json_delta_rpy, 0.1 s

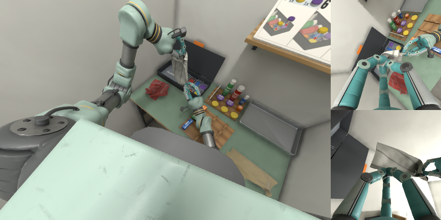R 567 79 1008, 68 66 32, -32 -13 94, 0, tips 0 -5 148, 6 3 148, -9 7 148. L 557 144 1205, 56 -49 -67, -77 -61 -19, 0, tips 0 2 145, 11 1 146, -2 -10 143. Base. Head 22 60. Camera 87 27 1526, 46 19 -87, 38 -93 0

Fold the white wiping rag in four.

{"right": {"position": {"x": 0.1, "y": -0.7, "z": 2.3}, "rotation": {"roll": -1.4, "pitch": 1.2, "yaw": 2.3}, "grip": 0.32}, "left": {"position": {"x": 3.1, "y": 6.2, "z": -0.6}, "rotation": {"roll": -0.1, "pitch": 0.0, "yaw": -0.6}, "grip": 0.22}}
